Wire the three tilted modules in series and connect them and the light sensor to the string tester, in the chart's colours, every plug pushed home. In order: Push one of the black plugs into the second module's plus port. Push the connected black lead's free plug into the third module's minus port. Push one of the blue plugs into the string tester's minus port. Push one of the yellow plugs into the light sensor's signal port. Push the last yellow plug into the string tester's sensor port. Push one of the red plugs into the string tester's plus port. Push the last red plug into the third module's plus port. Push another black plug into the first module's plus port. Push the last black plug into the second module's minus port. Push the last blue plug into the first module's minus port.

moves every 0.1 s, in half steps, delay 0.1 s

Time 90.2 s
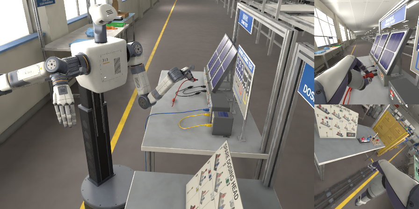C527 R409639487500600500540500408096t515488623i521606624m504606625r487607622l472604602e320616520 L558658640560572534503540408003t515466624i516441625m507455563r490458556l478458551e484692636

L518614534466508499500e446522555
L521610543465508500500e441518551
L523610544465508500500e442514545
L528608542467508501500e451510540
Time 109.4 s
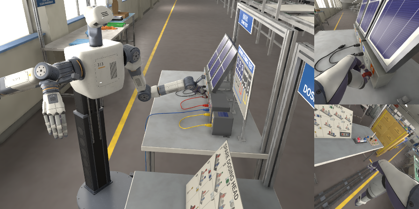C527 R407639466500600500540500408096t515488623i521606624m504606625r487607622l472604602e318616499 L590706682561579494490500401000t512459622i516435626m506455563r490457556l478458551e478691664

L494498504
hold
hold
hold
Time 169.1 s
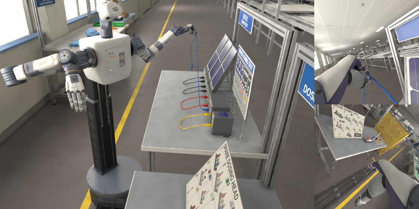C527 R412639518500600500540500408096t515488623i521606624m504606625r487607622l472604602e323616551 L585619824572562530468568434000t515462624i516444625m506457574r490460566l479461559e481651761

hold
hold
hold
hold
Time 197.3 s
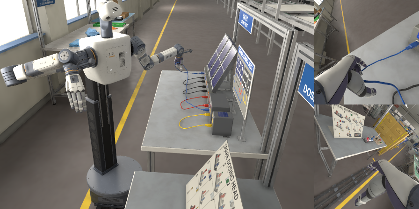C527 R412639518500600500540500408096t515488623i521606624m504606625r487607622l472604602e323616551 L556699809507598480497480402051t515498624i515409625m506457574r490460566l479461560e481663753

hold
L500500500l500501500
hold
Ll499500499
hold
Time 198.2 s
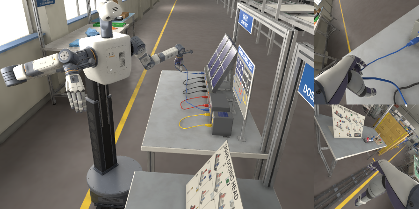C527 R412639518500600500540500408096t515488623i521606624m504606625r487607622l472604602e323616551 L555698809503598479497479402051t515498624i515409625m506457574r490460566l478461559e482663754

L498438499
L496422498
L489408495503502497500
L480400491508504492500e480482517
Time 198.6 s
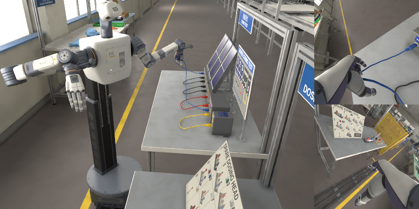C527 R412639518500600500540500408096t515488623i521606624m504606625r487607622l472604602e323616551 L555685808503598480497480402051t515498624i515409625m506457574r490460566l479461560e483660756

L469402487511504489500
L461406486514504487500
L454414485517504485500
L450422485520504484500
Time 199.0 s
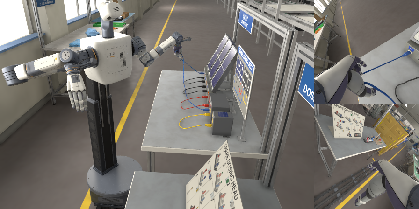C527 R413638518500600500539500408096t515488623i521606624m504606625r487607622l472604602e323616551 L552669806510599487492487401051t515498624i515409625m506457574r490459567l480460561e478658758

L453434487518502484500t501500500
L467452490514502487500l498500497
L481472494508502490500l499500499
L498494499
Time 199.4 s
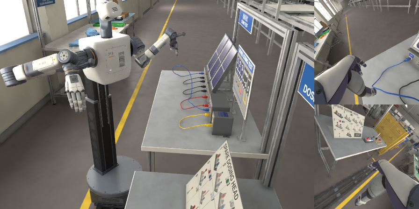C527 R411639517500600500540500408096t515488623i521606624m504606625r487607622l472604602e323616551 L544657805520598497489499401051t515498624i515409625m506457574r490460566l479461559e471660757

hold
hold
hold
hold
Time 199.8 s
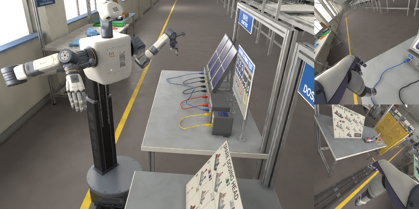C527 R412639518500600500540500408096t515488623i521606624m504606625r487607622l472604602e323616551 L545658805521598497489500401051t515498624i515409625m506457574r490460566l479461559e471661757

hold
hold
hold
L500500500
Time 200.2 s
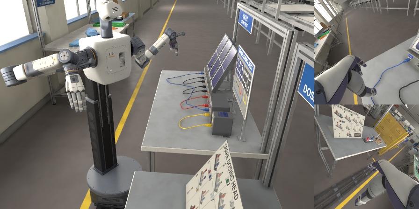C527 R412639518500600500540500408096t515488623i521606624m504606625r487607622l472604602e323616551 L545658805521598497489500401051t515498624i515409625m506457574r490460566l479461559e471661757

hold
hold
hold
hold
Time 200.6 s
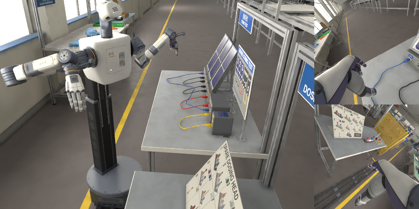C527 R412639518500600500540500408096t515488623i521606624m504606625r487607622l472604602e323616551 L545657805521598497489500401051t515498624i515409625m506457574r490460566l479461559e471661757

hold
hold
hold
hold
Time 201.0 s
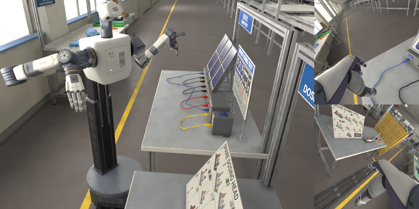C527 R412639518500600500540500408096t515488623i521606624m504606625r487607622l472604602e323616551 L545657805521598497489500401051t515498624i515409625m506457574r490460566l479461559e471661757

hold
hold
hold
hold
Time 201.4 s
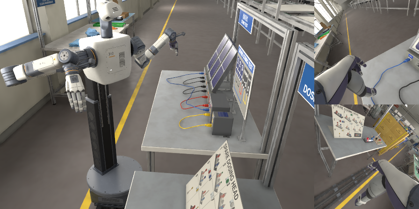C527 R412639518500600500540500408096t515488623i521606624m504606625r487607622l472604602e323616551 L545657805521598497489500401051t515498624i515409625m506457574r490460566l479461559e471661757

done
